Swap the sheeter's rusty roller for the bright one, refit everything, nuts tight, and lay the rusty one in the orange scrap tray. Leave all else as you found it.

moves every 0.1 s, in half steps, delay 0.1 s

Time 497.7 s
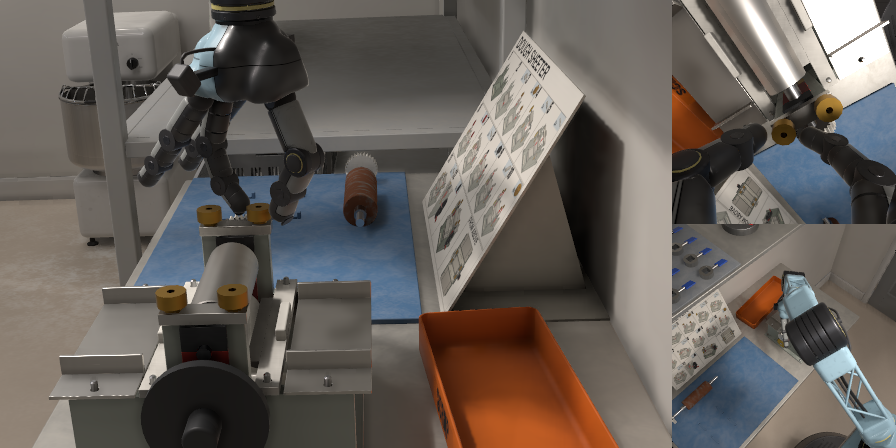C520 R476575480500600500419500559031t500471675i530624658m500526678r470624657e414442553

R500490500499412498500
R500494500500402500500
R502498499500402500500
R500500500499402498500
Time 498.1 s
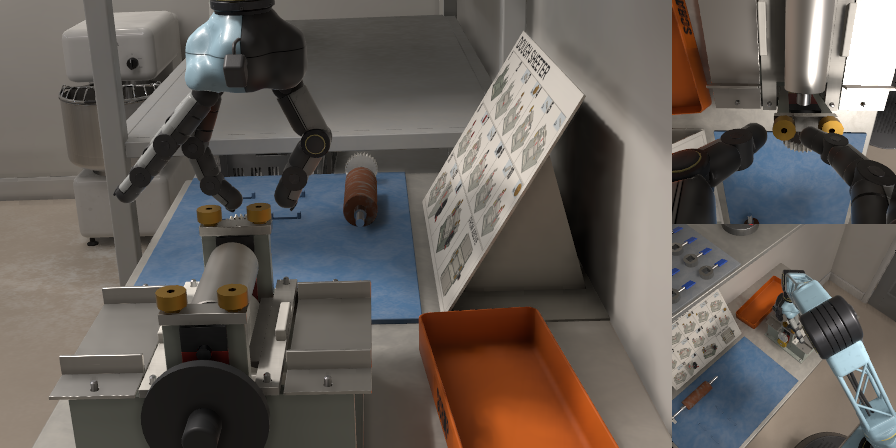C520 R476574480500600500400500500032t500471675i530623658m500526678r470624657e410437547

R499498498499400498500
R499496498499400498500
R500500500500402500500
R500500500500402500500
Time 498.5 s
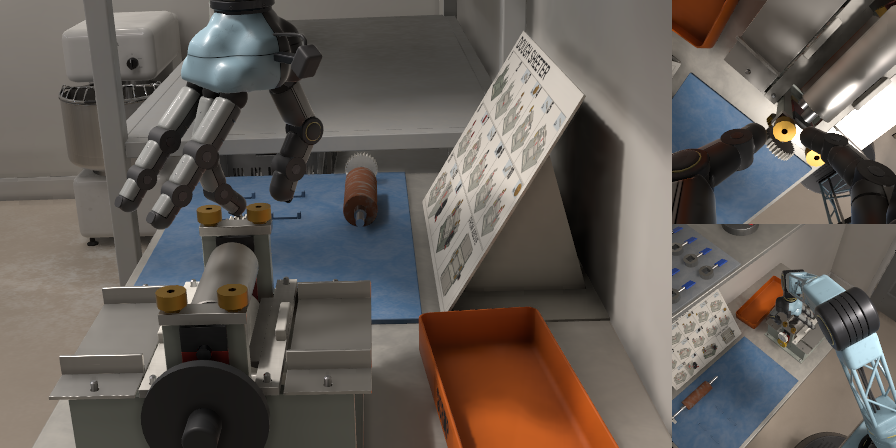C520 R476574480500600500426500432032t500471675i530623658m500526678r470624657e406434539

R500498500500402500500
R500498500499402498500
R498500501499400498500
R498500501500400500500
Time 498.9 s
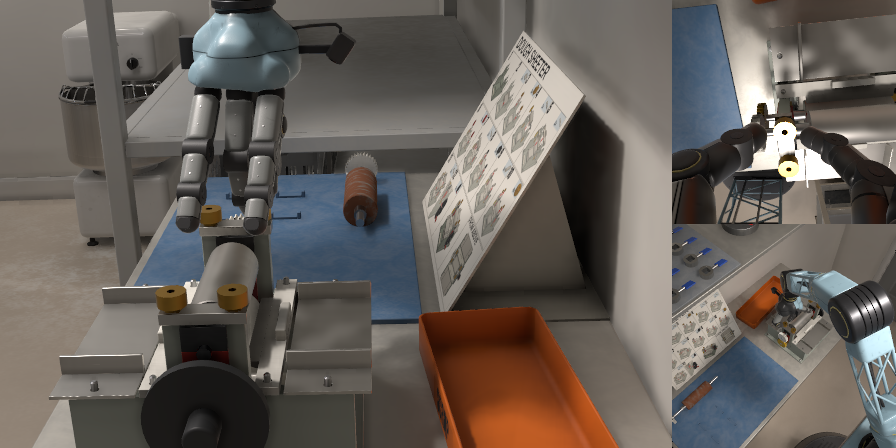C520 R476574480500600499490499400032t500471675i530623658m500526678r470624657e402432531

R500500500500402500500
R500500500500402500500
R499498498500402500500
R499498498500402500500
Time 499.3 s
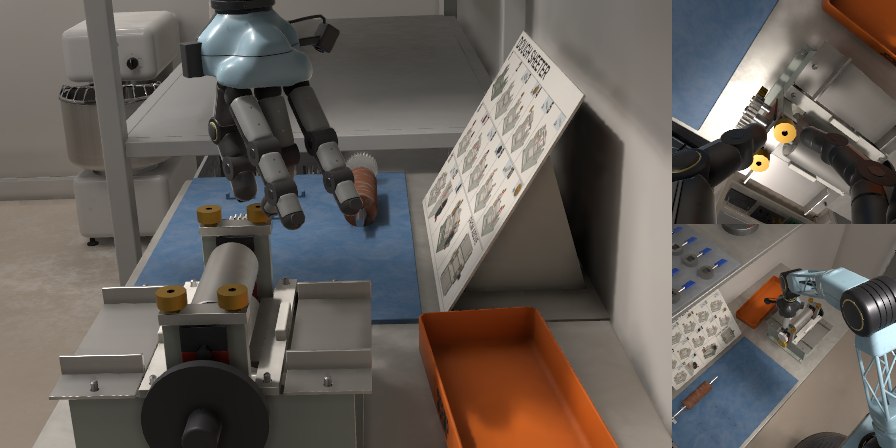C520 R476574480500600499559500420032t500471675i530623658m500526678r470624657e398430523

R499500498500402500500e479498455
R500500500500402500500
R500498500500402500500
R500498500500400500500
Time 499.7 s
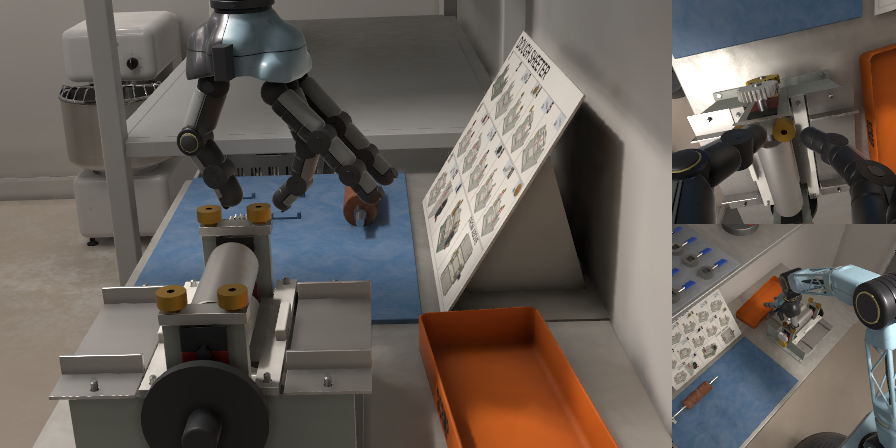C520 R476574480500600499598500480032t500471675i530623658m500526678r470624657e394430514

R500502500500400500500
R499506498500402500500
R499510498500406500500
R500512500500422500500
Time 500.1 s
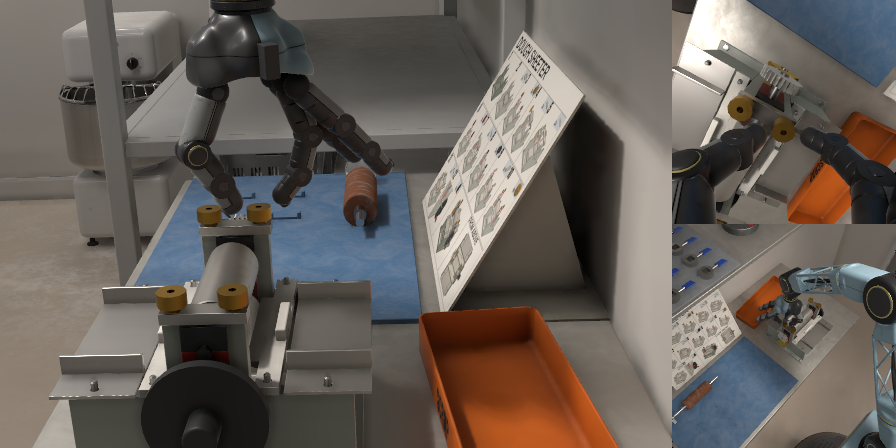C520 R476574480500600499586500550032t500471675i530623658m500526678r470624657e391431507

R500514500500444500500t500501500m500498500
R500508500500470500500t500504500m500495500
hold
Rm500495500
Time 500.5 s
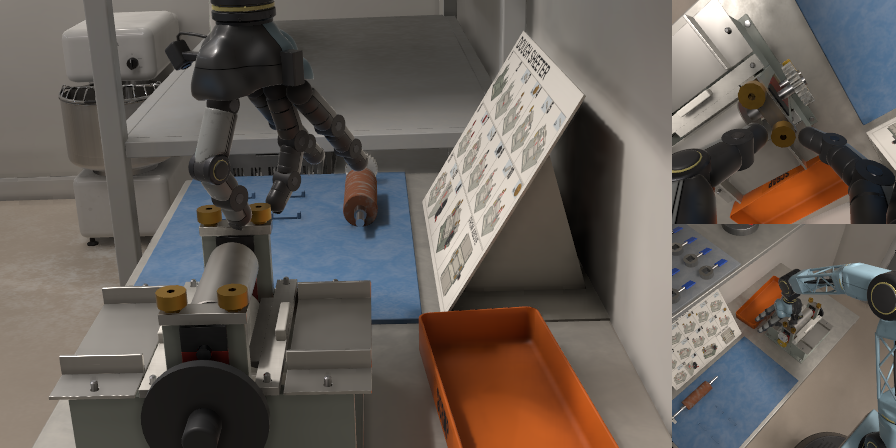C520 R476576480500600500563500577027t500473675i530623658m500524678r470624657e390432501

R500500500t500504500m500495500
Rt500504501m500495500
Rm500499500
Rt500504499i500501499m500491497r500499501
Rt500515494i500498502m500475489r500495505
Rt500524488i500494505m500461479r500493506
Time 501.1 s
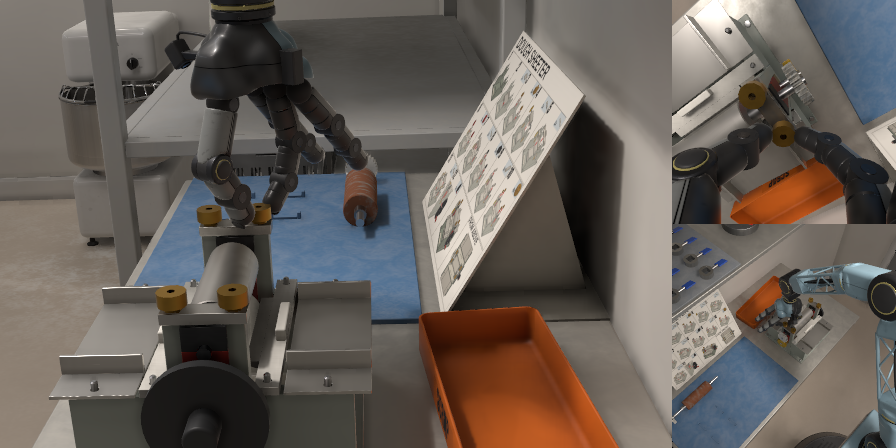C520 R476576480500600500564500577019t500477676i530623659m500520678r470624658e390432501

R500500500500510500500t500526487i500491507m500459477r500493506
R500500500500546500500t500527488i500491507m500459477r500491507
R500500500502582499500t500526488i500493505r500493505
R500500500500598500500i500497502r500494504
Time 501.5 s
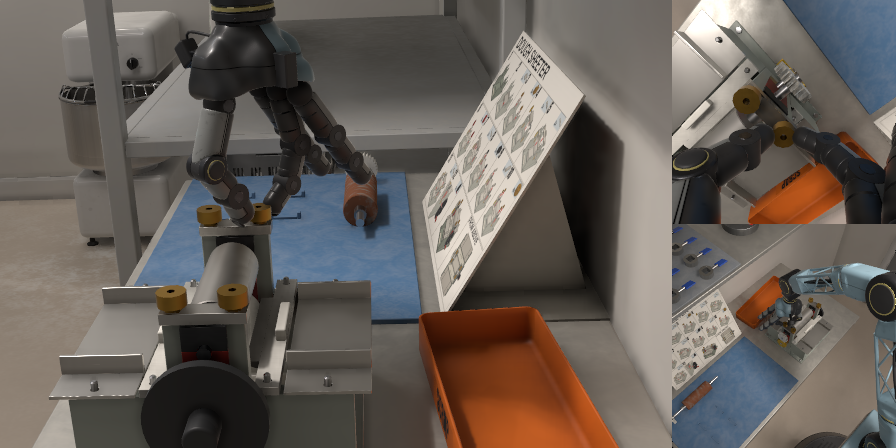C520 R476577480500600500579500561016t500479675i530611668m500518678r470613667e391432503

R500500500501600502500
R500500500501602502500
R498500501500602500500
R500500503500602500500
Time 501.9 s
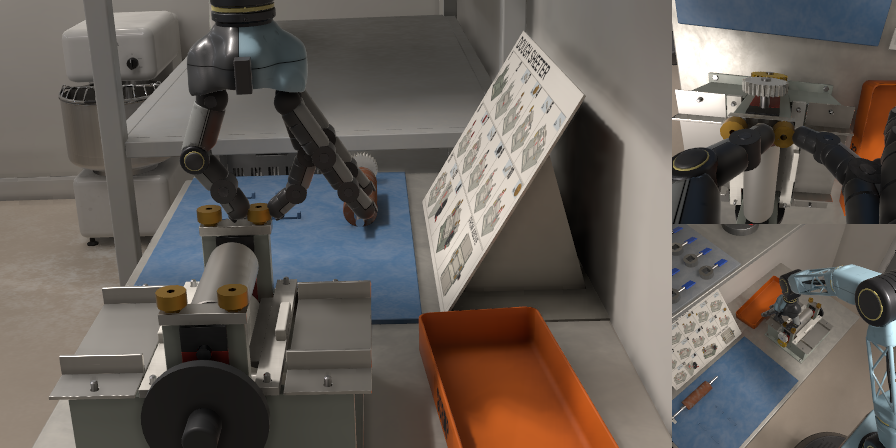C520 R476577480500600500600500491016t500479675i530606672m500518678r470604673e394431511

R500500503500600500500i500502499r500504498
R498500501501600502500
R498500501501602502500
R500500503501602502500
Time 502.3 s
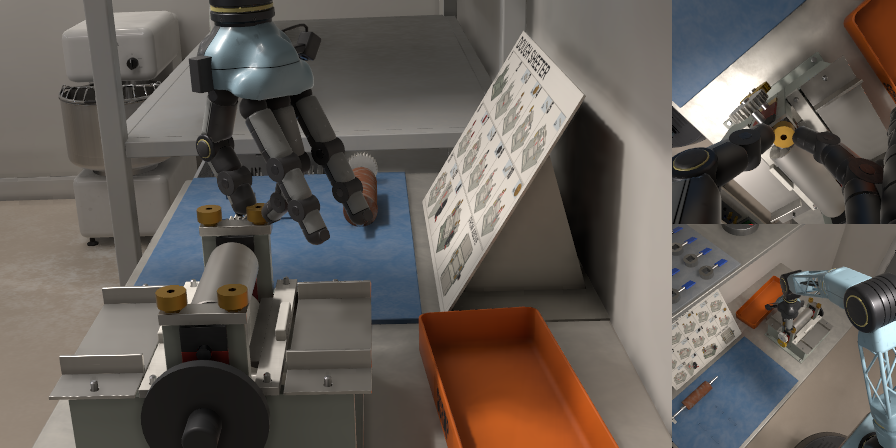C520 R476576480500600500567500426016t500479675i530607671m500518678r470607671e398431519

R500500503500600500500r500499501
R500502503501600502500
R500502503501602502500
R500502503501602502500r500500499
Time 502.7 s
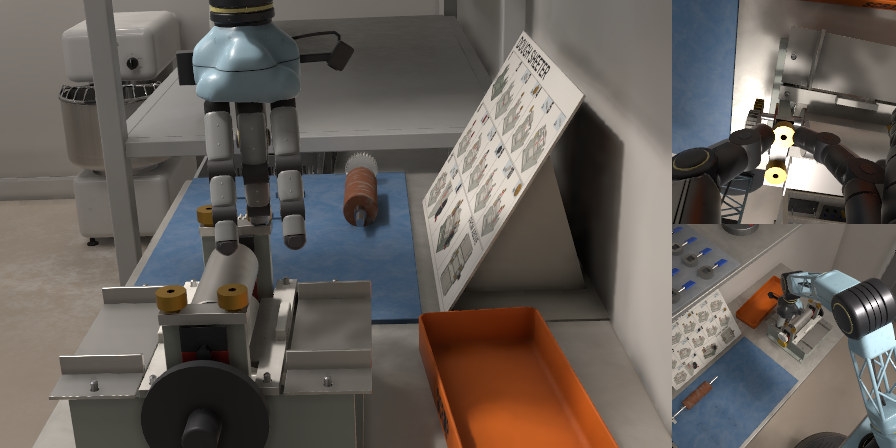C520 R476576480500600500499500400016t500479675i530608671m500518678r470607671e402432527

R500502503500600500500
R500502503501600502500r500500499
R500502503501600502500r500494503
R500502503501602502500r500492505
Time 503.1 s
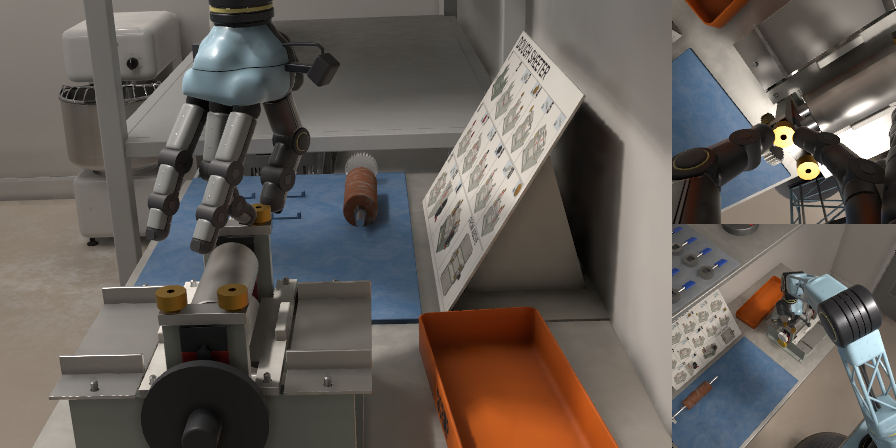C520 R476576480500600500431500427016t500479675i530608671m500518678r470606671e406434536

R500502503500592500500
R500502503500556500500r500495503
Rr500499500
hold
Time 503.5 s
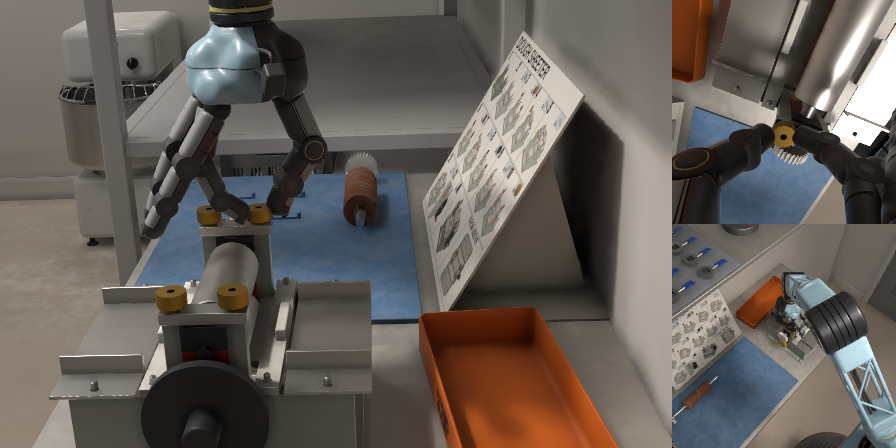C520 R476576480500600500404500473016t500479675i530608671m500518678r470598676e409437543

hold
R501502502501538502500r500498501
R501502502501576502500
R501502504500564500500
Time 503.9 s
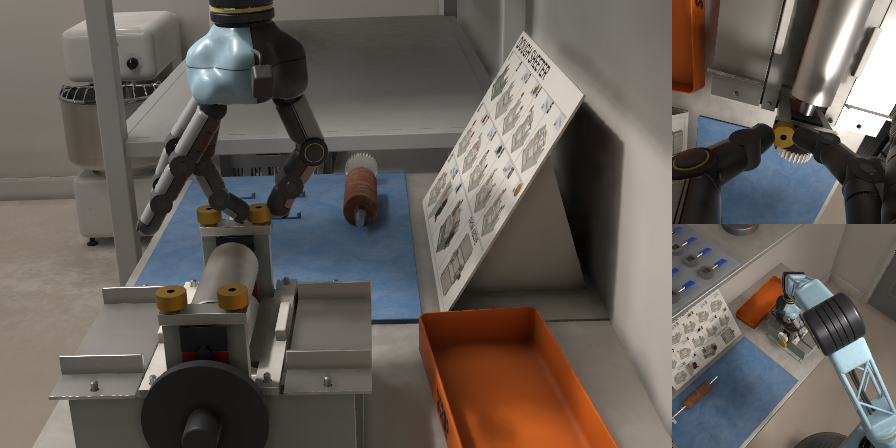C520 R476576480500600500400500491016t500479675i530608671m500518678r470598675e410437544

R500502503500528500500
R501502502
hold
R500502503500500500500
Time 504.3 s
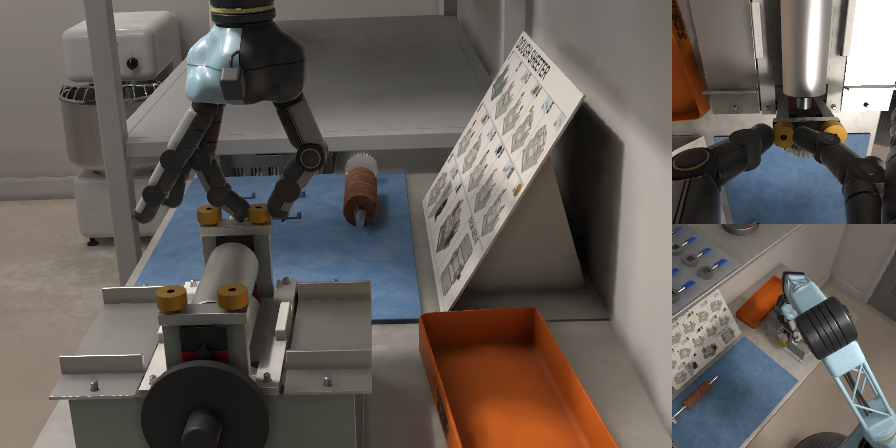C520 R476576480499600500401499512016t500479675i530608671m500518678r470596676e412439548

R501502502500522500500
R501502502500548500500
R500502503500544500500
hold
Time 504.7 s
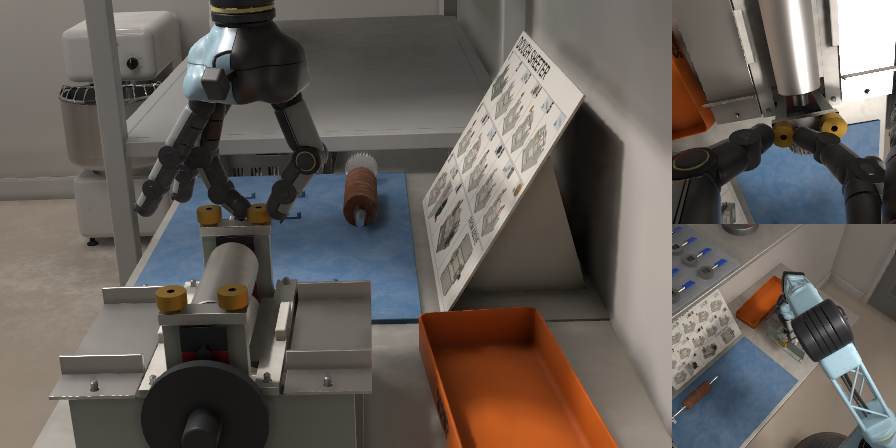C520 R476576480499600500406500533016t500479675i530608671m500518678r470596676e413440550

R501502502
hold
R501502502500502500500
R501502502502524499500
R501502502502548499500
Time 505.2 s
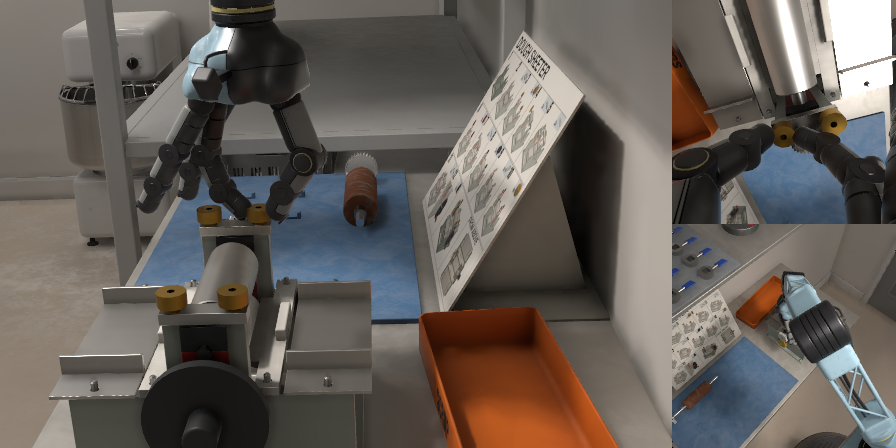C520 R476576480499600500407500538016t500479675i530608671m500518678r470596676e414441551

R501502502500542500500
R501502502500520500500
hold
hold
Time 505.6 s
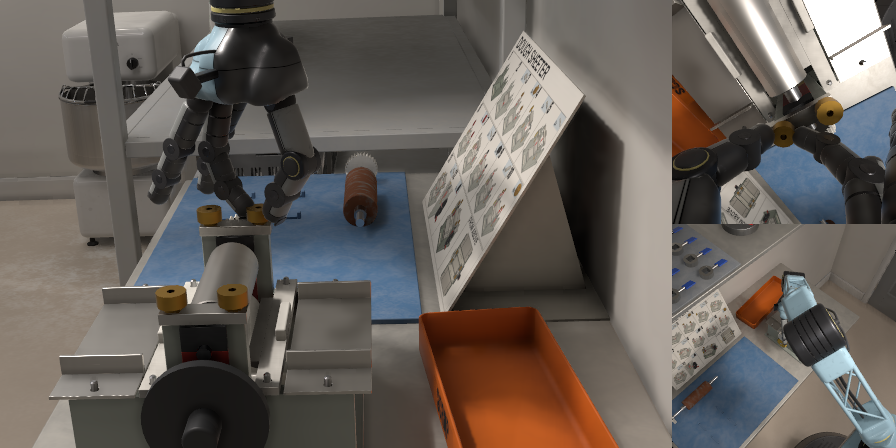C520 R476576480500600500420500560016t500479675i530608671m500518678r470596676e415443554

R500504503500530500500e514516524
R501504502500554500500e527536550
R503502503500542500500
hold
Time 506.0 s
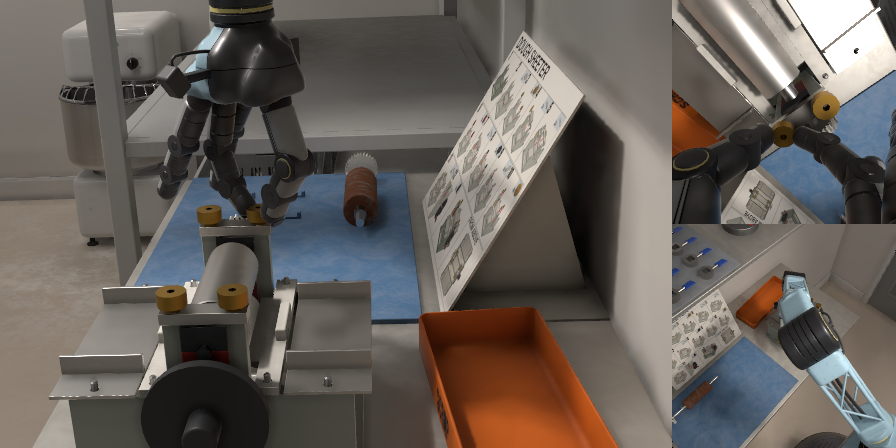C520 R476576480500600500433500574016t500479675i530608671m500518678r470596676e418446559

hold
hold
Rt500520492m500468485r500499500
Rt500507498m500488496r500499500
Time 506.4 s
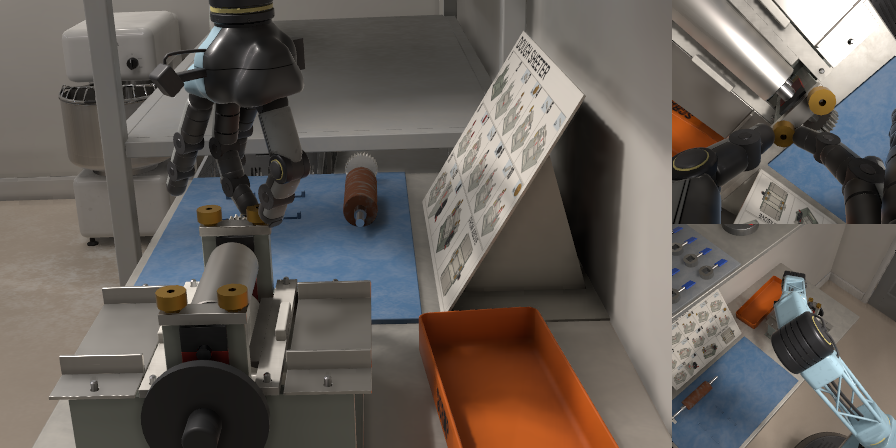C520 R476576480500600500438500578016t500479675i530608671m500518678r470596676e418447560

Rt500499500m500500501r500501500
Rm500501500r500501500
Rt500499500
Rm500500499
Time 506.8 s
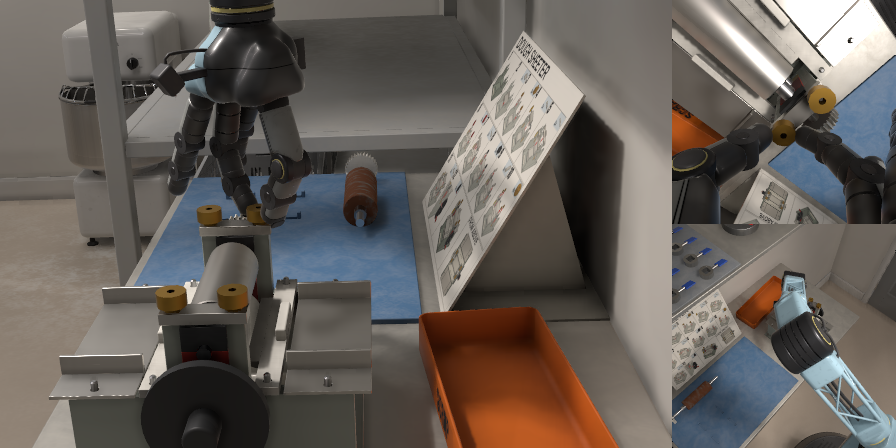C520 R476576480500600500438500578021t500476675i530608671m500521679r470596676e418447560

Rt500498499m500502499
Rt500494499i500506496m500506499r500509495
Rt500493500i500508494m500507500r500516491
Rt500495501i500508494m500504500r500521487
Rt500499501i500508494r500519487
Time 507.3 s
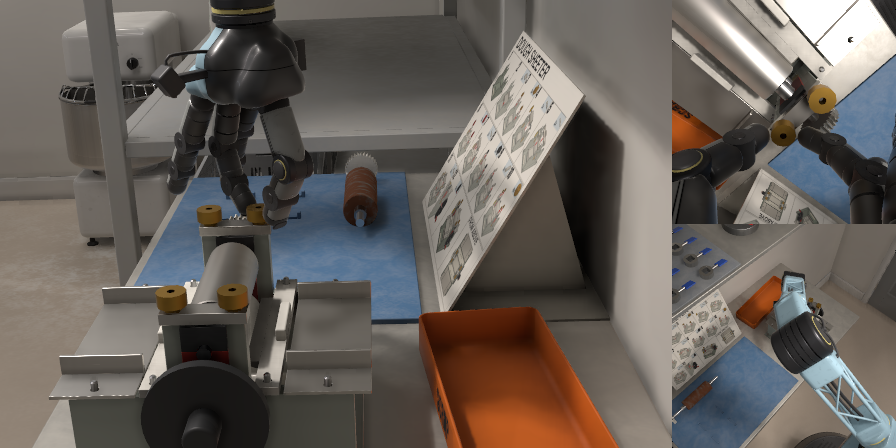C520 R476576480500600500438500578030t500472675i530611668m500525678r470603673e418447560

Ri500510492r500510492
Ri500508493r500506495
Ri500506495r500505496
Rr500505496
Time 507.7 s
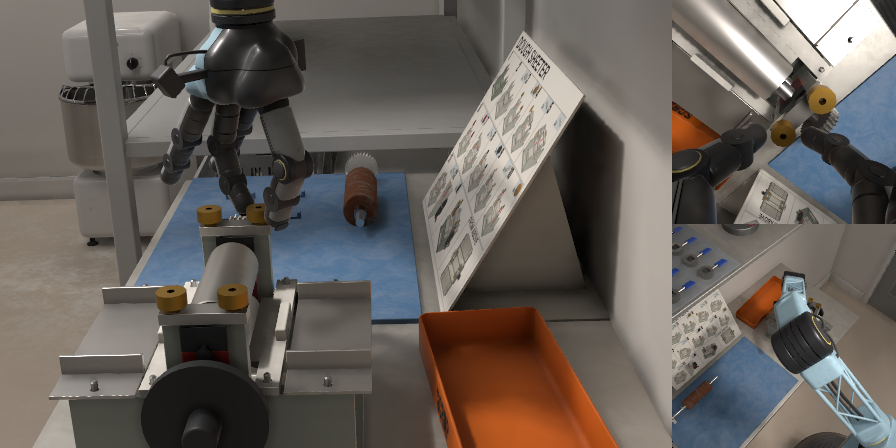C520 R476576480500600500438500578033t500471676i530622660m500527678r470618663e418447560

Ri500504496r500505496
R499490498i500503497e500502510
R497476500e497498515
R498456501i500503497e492492519
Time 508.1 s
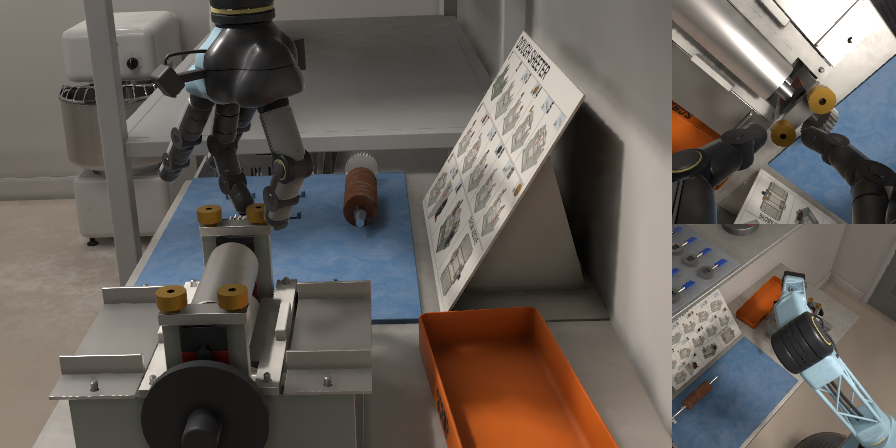C520 R476576480500600500438500578032t500471676i530623659m500527678r470623658e419448561

R500444500r500502498e488490520
R500448500e489494519
R500460500e494498515
R502476499r500503497e498500510
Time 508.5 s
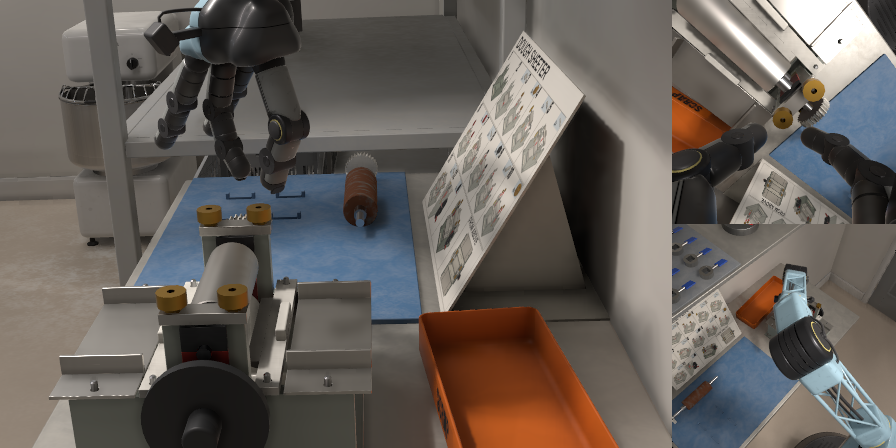C520 R476566480501600500438500578032t500471676i530622659m500527678r470623659e416446565

Re500500503
hold
hold
hold
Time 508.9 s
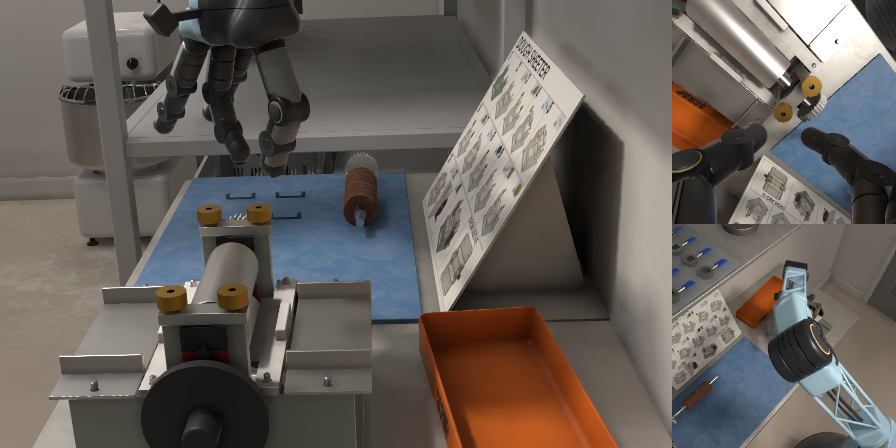C520 R476563480500600500438500578032t500471676i530622659m500527678r470623659e416446566

Rt500491503i500499500m500509503r500498501
Rt500470507i500489508m500525505r500489509
Rt500450504i500481513m500548503r500481513
Rt500445498i500476514m500550499r500475514
Ri500483508m500536496r500480510
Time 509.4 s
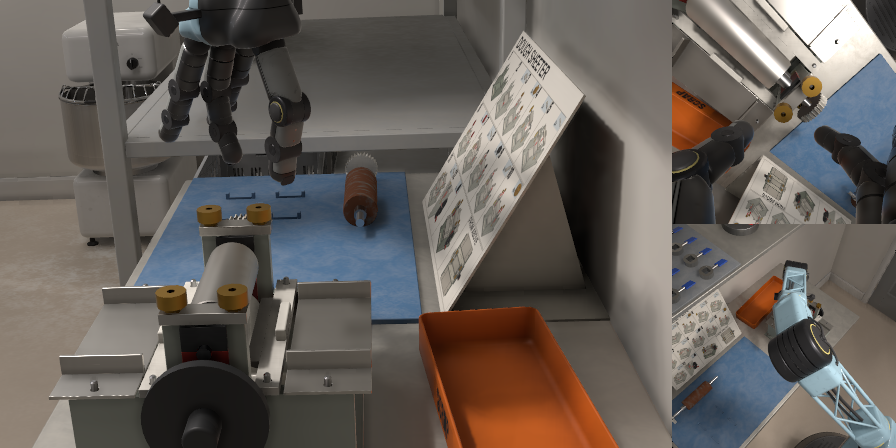C520 R476563480500600500438500578077t500449682i530609670m500550683r470612667e416446566

Rt500476493m500522495r500487505
Rt500489496r500494502
Rt500495498i500500499
R498500501t500499499i500498500m500499500r500497501
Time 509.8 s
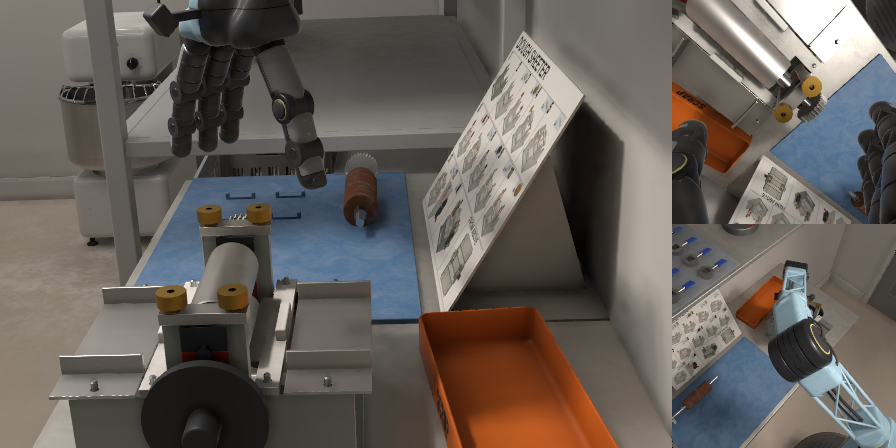C520 R476563480500600500438500578152t500410677i530591679m500588679r470591677e416446566

R500500510498492501500t500505500i500494500m500494500r500494501e504508515
R503500520498482501500t500508500i500491500m500491500r500491501e505514529
R508500539500468500500t500510500i500490500m500490500r500489500e495504529
R511500552500456500500t500510499i500490499m500490499r500490499
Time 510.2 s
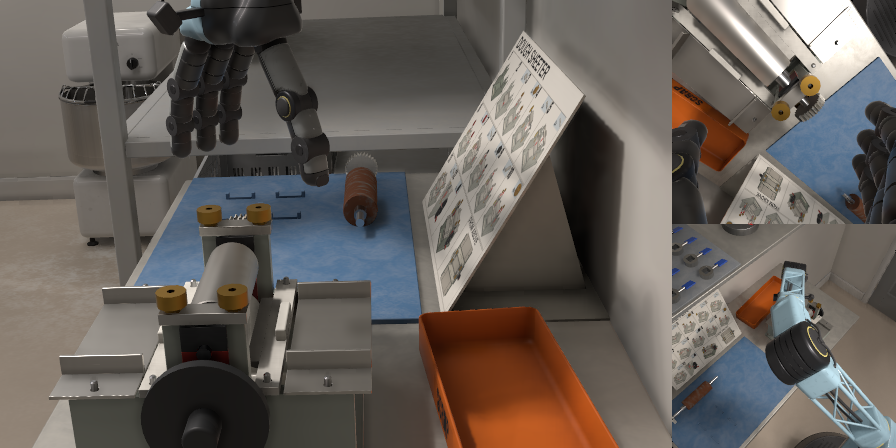C520 R476563482500600500433500574147t500412677i530585679m500583679r470585679e416447569

R513498567500440500500t500509499i500490499m500489499r500490499
R516500584500428500500t500507499i500490499m500489499r500490499
R520500599500416500500t500506500i500490500m500490500r500490500
R521502609500406500500t500507500i500489500m500490500r500489500
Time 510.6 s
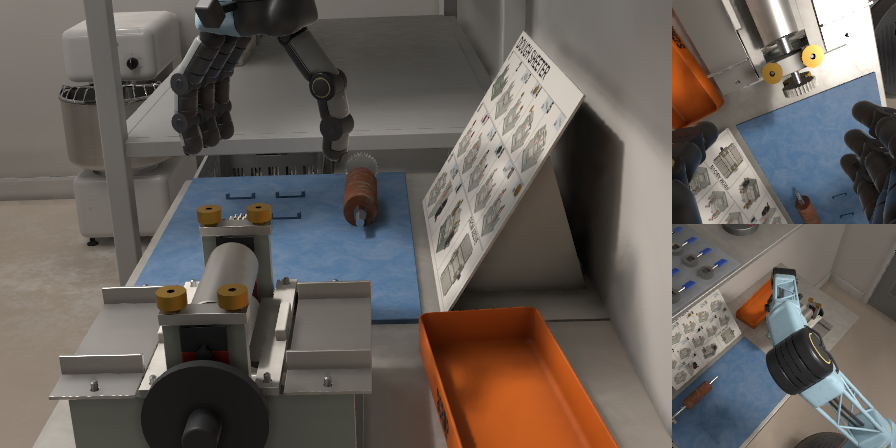C520 R479563496500600500409500541123t500423676i530572678m500570678r470572678e411442574

R523506612500404500500t500508500i500488500m500489500r500489500
R525512611502404499500t500509500i500488500m500488500r500488500
R525518611502402499500t500509499i500488500m500488500r500488500
R525522608500402500500t500509499i500488500m500488500r500488500
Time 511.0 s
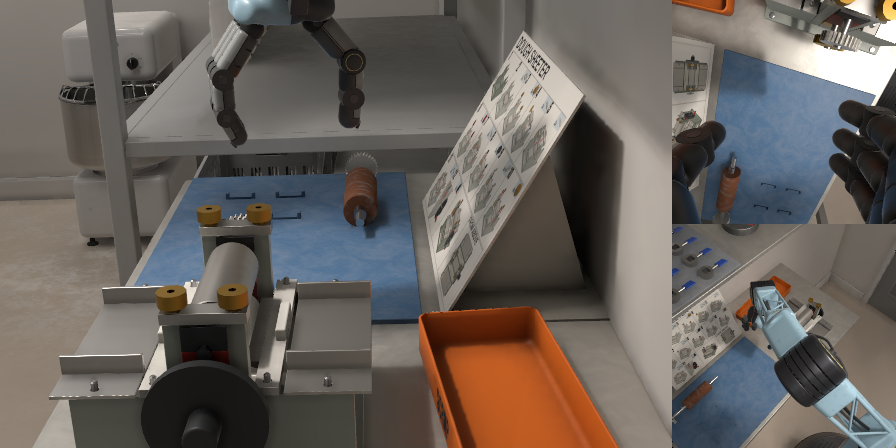C520 R484564519500600500404500473103t500431676i530558678m500558678r470559678e403436577

R526526610500404500500t500509500i500488500m500488500r500488500
R527530607502404499500t500510500i500495500m500495500r500495500
R527534604502404499500t500511500i500495500m500495500r500495500e505506509
R527534604502404499500t500511500i500497500r500497500e512512511
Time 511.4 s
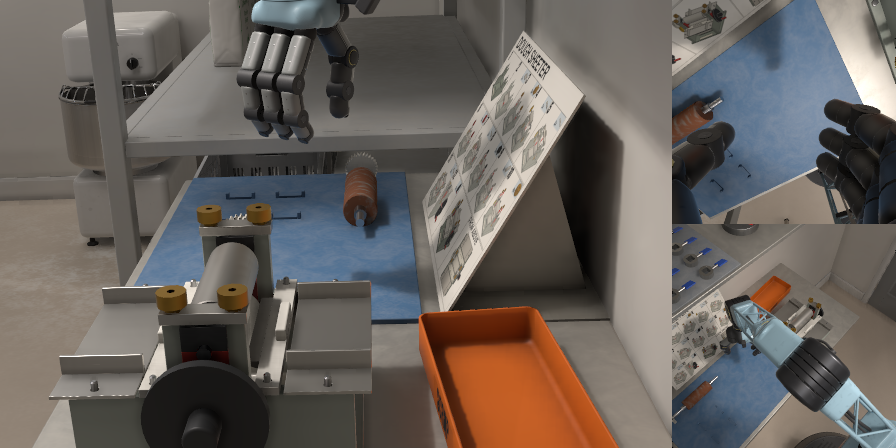C520 R489570542499600499446499416081t500440676i530546678m500545678r470546678e401435578

R527538607502402499500t500511500
R526540602502402499500t500503500i500498500m500498500r500498500
R527540601502404499500t500511499i500493499m500493499r500492499
R529540603502404499500t500502500i500499500m500500501r500499500
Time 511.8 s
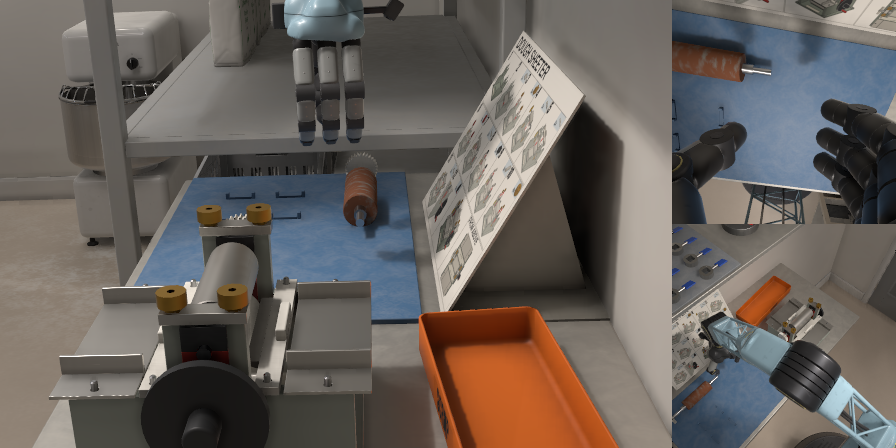C520 R495578564499600499515499401067t500452676i530543678m500543678r470543678e404439580

R529538603502402499500t500503500i500499500m500499500r500499500
R527538601502404499500i500503501m500503501r500503501
R525538595502410499500m500502500
R522540585502418499500
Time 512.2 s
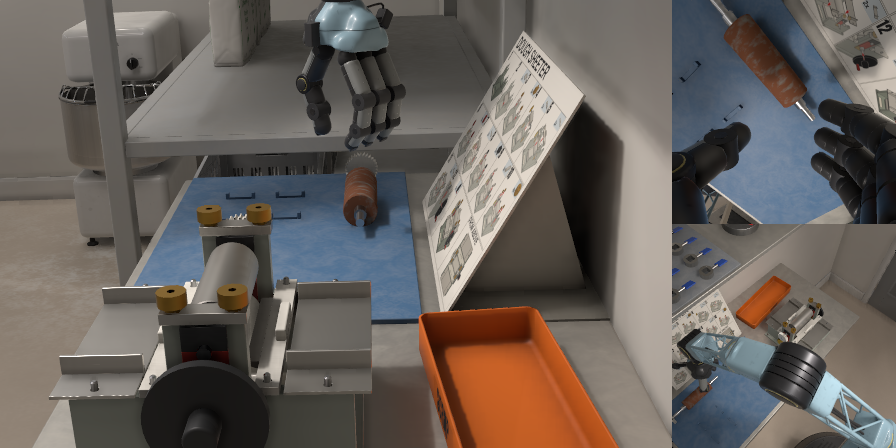C520 R501586586499600499576500435062t500455676i530541678m500541678r470541678e411445582

R519538565503432497500
R513536548503446497500
R508532532502460499500
R505524519502472499500
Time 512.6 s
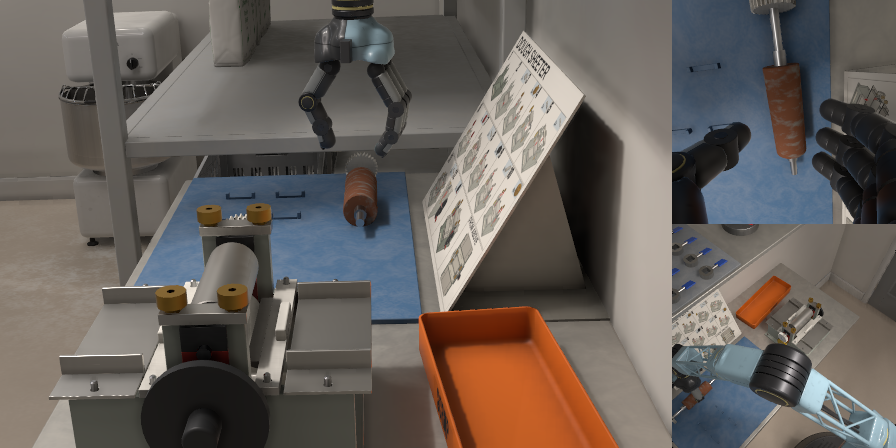C520 R504595601500600500598500482064t500455676i530542678m500542678r470542678e417452583

R502514506502486499500
R500504497
R499500498500500500500
hold
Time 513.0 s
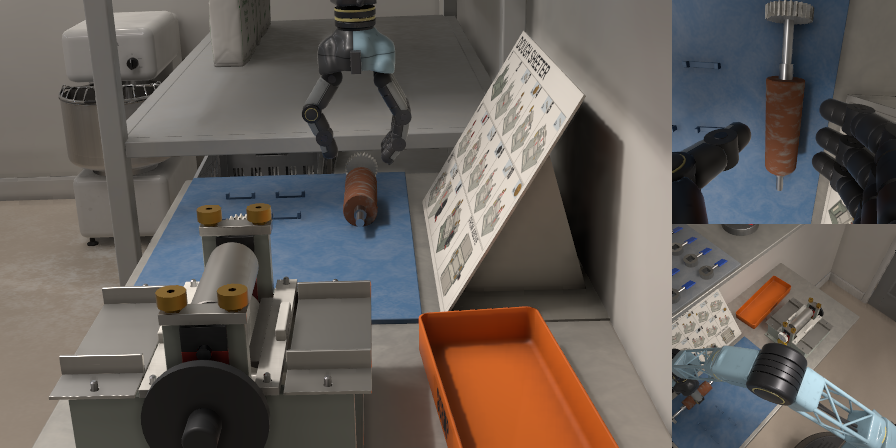C520 R505598603500600500600500496064t500455676i530542678m500542678r470542678e419455583

R500502500
R500512497
R499526496
R498544494
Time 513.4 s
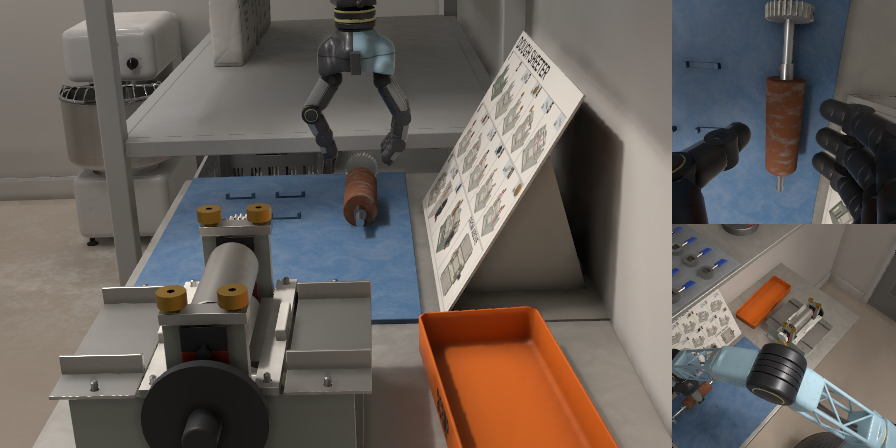C520 R505599603500600500600500496064t500455676i530542678m500542678r470542678e419455583

R499554493
R499554493
R501546494
R499534496
